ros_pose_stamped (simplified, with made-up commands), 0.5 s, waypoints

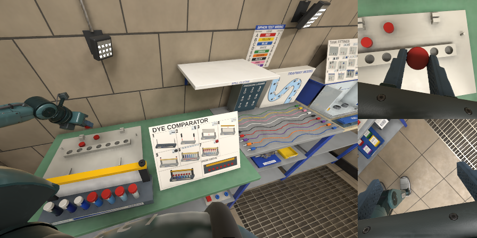R 201 -368 864, 33 1 -94, -2 -100 -1, 110. L 438 563 1019, 53 12 -84, 21 -98 -1, 31. Base. Head 15 40. Camera 111 22 1438, 74 20 -64, 26 -97 0
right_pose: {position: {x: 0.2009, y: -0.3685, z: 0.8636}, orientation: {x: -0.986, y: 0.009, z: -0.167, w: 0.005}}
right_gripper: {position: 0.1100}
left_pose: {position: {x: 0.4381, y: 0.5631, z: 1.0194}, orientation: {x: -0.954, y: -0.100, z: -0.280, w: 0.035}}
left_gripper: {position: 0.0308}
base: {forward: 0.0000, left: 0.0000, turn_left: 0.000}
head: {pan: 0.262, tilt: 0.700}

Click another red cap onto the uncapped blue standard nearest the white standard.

right_pose: {position: {x: 0.2008, y: -0.3685, z: 0.8636}, orientation: {x: -0.986, y: 0.009, z: -0.167, w: 0.005}}
left_pose: {position: {x: 0.3275, y: 0.5162, z: 1.0616}, orientation: {x: -0.959, y: 0.023, z: -0.281, w: -0.008}}
left_gripper: {position: 0.0002}
base: {forward: 0.0001, left: -0.0002, turn_left: 0.000}
